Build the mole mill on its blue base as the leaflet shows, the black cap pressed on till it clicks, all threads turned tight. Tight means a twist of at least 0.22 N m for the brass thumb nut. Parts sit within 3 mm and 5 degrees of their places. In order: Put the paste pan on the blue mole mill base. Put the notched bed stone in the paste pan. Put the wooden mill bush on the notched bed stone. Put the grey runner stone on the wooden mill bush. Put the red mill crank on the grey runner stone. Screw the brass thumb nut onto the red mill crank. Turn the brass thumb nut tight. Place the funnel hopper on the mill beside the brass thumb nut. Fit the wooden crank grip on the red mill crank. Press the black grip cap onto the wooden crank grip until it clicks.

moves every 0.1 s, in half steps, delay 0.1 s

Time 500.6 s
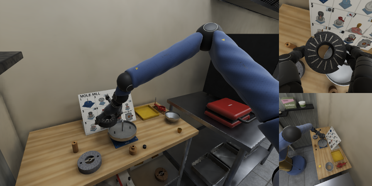C523 R456621425459581541570500571117t500429678i515568679m485569679e580494407

R543470513500462502500e614526548
R543470515500464500500e614544554
R543470515498464500500e607540542
R545470517498464500500e600530529
R552470518498466500500e598520519
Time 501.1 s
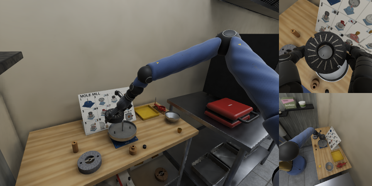C523 R469614430446581523540500592117t500429678i515568679m485569679e614500419

R557480518498468500500e591520513
R551510516500478500500e567528515
R537544511500490500500e536542521
R516572503e506550526
R504586500t500524500i500479500m500485500e490552527
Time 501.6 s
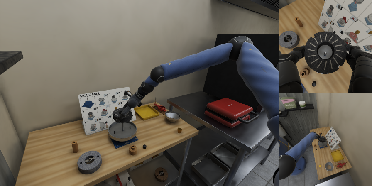C523 R479621434443581513524500597117t500429678i515568679m485569679e628508423

R500576496e484548523
R502556496500500502500e489540519
R504532496e495526512
R504516496
R502506496
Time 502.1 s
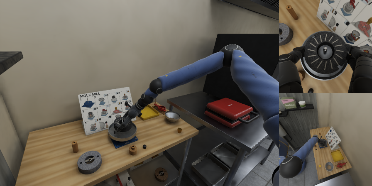C523 R480637434443581513524501597117t500429677i515569679m485570678e625515427

R500500496
hold
hold
R500492498
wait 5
R500492496
hold
R500492496
